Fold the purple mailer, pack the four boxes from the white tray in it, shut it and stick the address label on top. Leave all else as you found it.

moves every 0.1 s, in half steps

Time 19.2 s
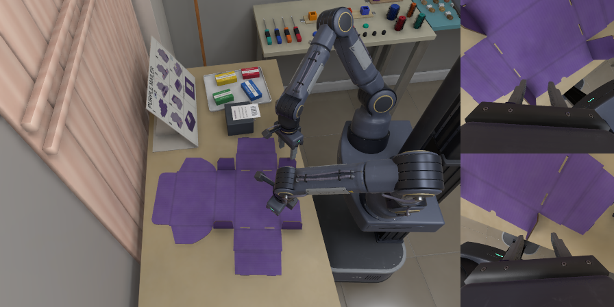C555 R540762429505600494443508581063e577670492 L528760375499598519567487573052e594662344

R502500494498444500529 L469504567516558514540e460522489
R504500494500444498500 L471512572520556518540e456526485
R504500492500444498500 L471520580526556520526e450530487
R502502494498444500500 L469524587528554522500e444536487
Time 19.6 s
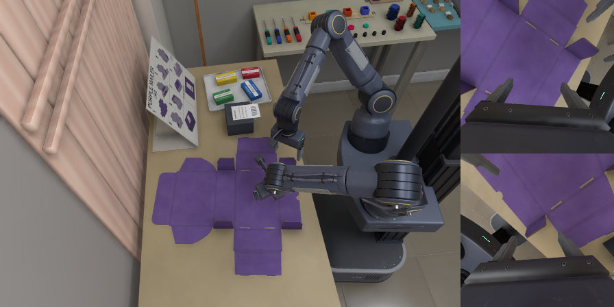C555 R540762427509600496415510551085e573673492 L521763391498594535592488536099e585667341

R502502494498444500500 L469526589528554522500
R502502494500444500500 L469532589528550522500
R502508492500446500500 L467540585526546520500
R502522492500456500500 L469556573518530514500
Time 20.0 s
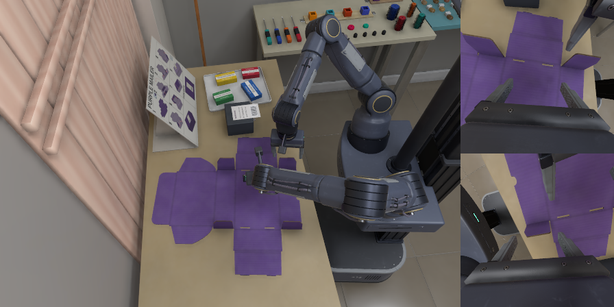C555 R540764426510600499401510514085e569677492 L514771409501585553600498501099e570679339

R504538494500468498500e470530496 L473568556508514506500
R504554494500482500500 L485566532
R502560496 L496552510500500502500
R504540496 L502530500
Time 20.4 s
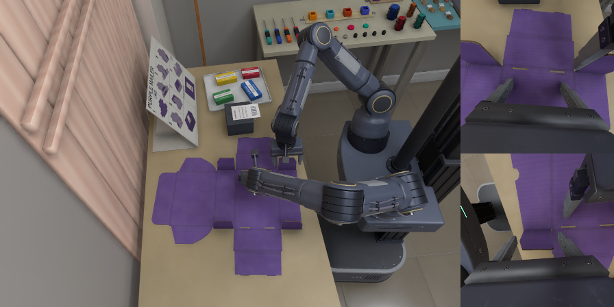C555 R541775424510599500401510502085e563683490 L511782415501584555600500497099e559689341

hold
hold
hold
hold
R494500500 L506520498
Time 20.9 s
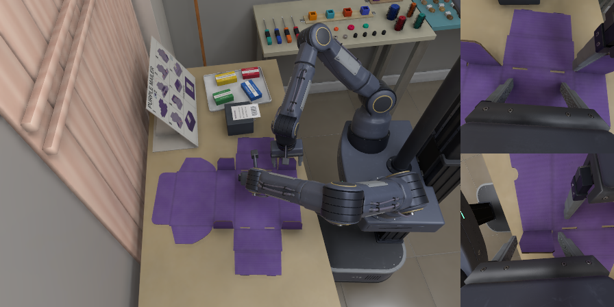C555 R541776424510599500401510503085e562683489 L511782415501583555600500497099e559689341

R488498500 L504524498
R484486500500500502500
R484474500500500504500
R480468500500500506500
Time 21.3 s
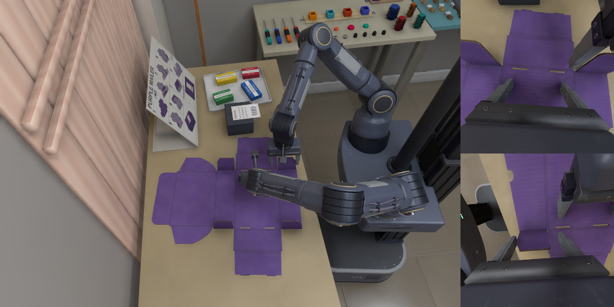C555 R537772424509600500400509503086e562683489 L511782415501583555600500497099e559689341

R472468500500500508500
R464468501500500508500
R456470503500500510500
R448476503498500510500
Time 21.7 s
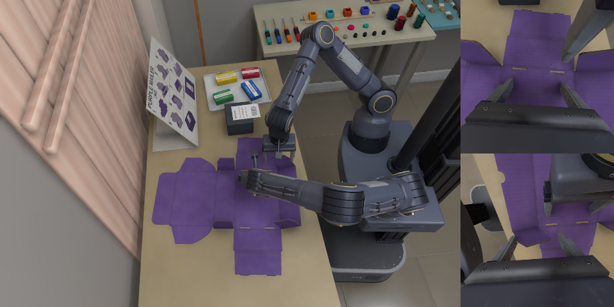C555 R532767424505600500400505502087e564681489 L511782415501583556600500497099e559690341

R444482503500500510500
R444492505
R446500503
R450508503
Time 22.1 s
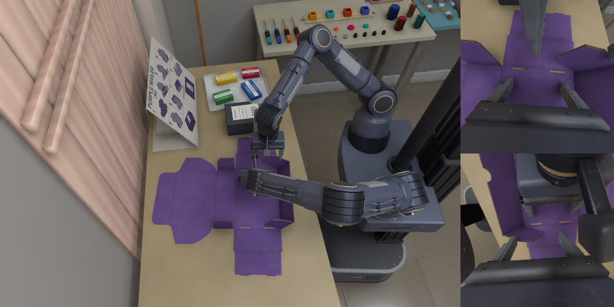C555 R520763424502600500400502502086e561683487 L511782415501583555600500497099e559690341

R454512503e480522494
R460516503e482522496
R466518505
R478514502
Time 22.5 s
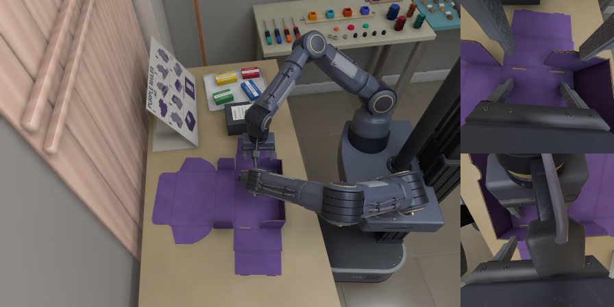C555 R513765425502600500400502502085e558688485 L511782415501583556600500497099e559689341

hold
hold
hold
L508486490494500500460
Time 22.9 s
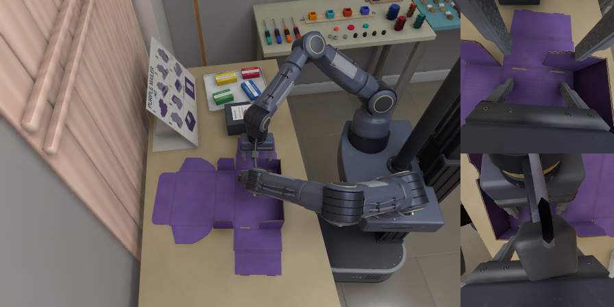C555 R512766425501600500400501502085e557688485 L511782415502583555600500497099e559689341

L512448480488500500460
L520416472484500502460
L529412462480498502500
L543428457476498502500
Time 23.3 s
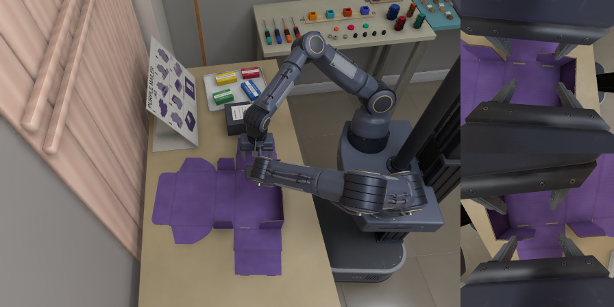C555 R512766425501600500400501502085e557688485 L515767408500590544600501498077e569677342

L557444461474500504460
L575466467474500506460
L580492475476500506500
L558526491484500504500
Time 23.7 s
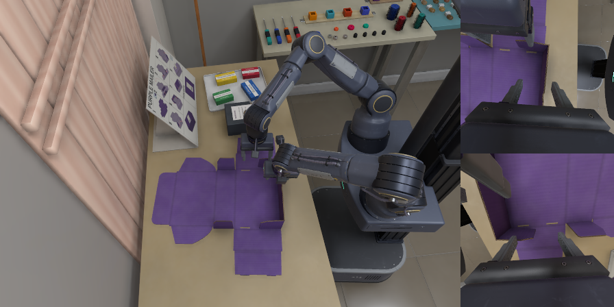C555 R512765425501600500400501502085e557688485 L530762402496596528600505498053e585665344

L526552508492500502500
L504566516
L500560518
L500538510
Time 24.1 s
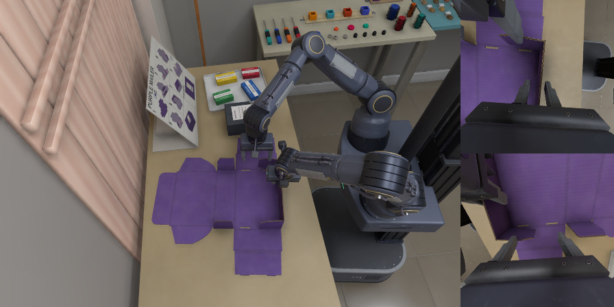C555 R512766425501600500400501502085e557688485 L532774405495596526600505498030e579668347

hold
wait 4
L500498500
hold
hold
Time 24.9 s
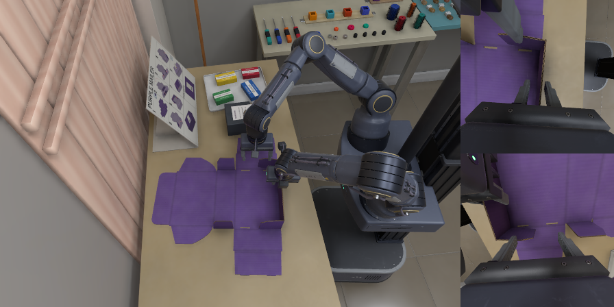C555 R512766425501600500400501502085e557688485 L531775404495596526600505498030e578668348

hold
L502500502500500500470
hold
hold
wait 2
